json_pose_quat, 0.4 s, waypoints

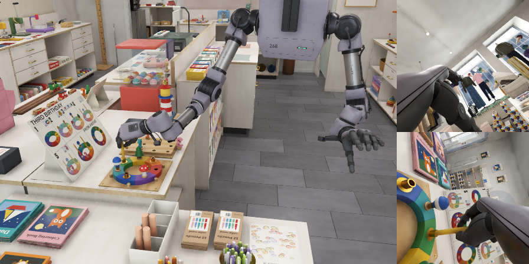R 542 -579 107, -26 -61 -75, 74 -62 25, 0, tips 15 37 125, 21 59 126, 5 44 70, -11 41 62, -27 39 56. L 602 333 269, 84 29 -45, -42 -16 -89, 96, tips 15 12 123, 26 -105 124, 5 -106 125, -16 -106 122, -40 -102 103. Base. Camera 1654 290 779, -83 -38 -41, -42 91 -1
{"right": {"position": [0.542, -0.579, 0.107], "rotation": [0.248, 0.865, 0.357, -0.252], "gripper": 0.000, "thumb": [0.015, 0.037, 0.125], "index": [0.021, 0.059, 0.126], "middle": [0.005, 0.044, 0.070], "ring": [-0.011, 0.041, 0.062], "little": [-0.027, 0.039, 0.056]}, "left": {"position": [0.602, 0.333, 0.269], "rotation": [0.425, -0.698, 0.488, -0.307], "gripper": 0.096, "thumb": [0.015, 0.012, 0.123], "index": [0.026, -0.105, 0.124], "middle": [0.005, -0.106, 0.125], "ring": [-0.016, -0.106, 0.122], "little": [-0.040, -0.102, 0.103]}, "base": [0.000, 0.000, 0.000]}

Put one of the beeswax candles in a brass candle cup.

{"right": {"position": [0.542, -0.579, 0.097], "rotation": [0.247, 0.867, 0.357, -0.245], "gripper": 0.001, "thumb": [0.016, 0.041, 0.124], "index": [0.022, 0.054, 0.125], "little": [-0.027, 0.038, 0.056]}, "left": {"rotation": [0.421, -0.702, 0.486, -0.306]}}
